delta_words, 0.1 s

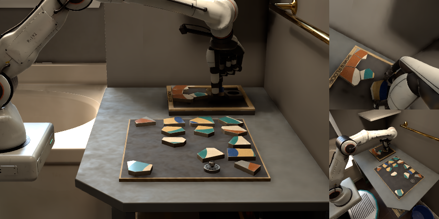R 173 462 1621, 0 100 -2, 24 1 97, 43, tips 21 23 177, 22 111 178, 9 63 89, -15 61 79, -31 60 72. Base. Camera 535, 0 32 95, 100 0 0

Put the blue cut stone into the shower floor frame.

R right 8 down 5 away 45 tipaway 1 ccw 13 close 15t501516498i501484498m500500500r500501500l501499500 B500500500
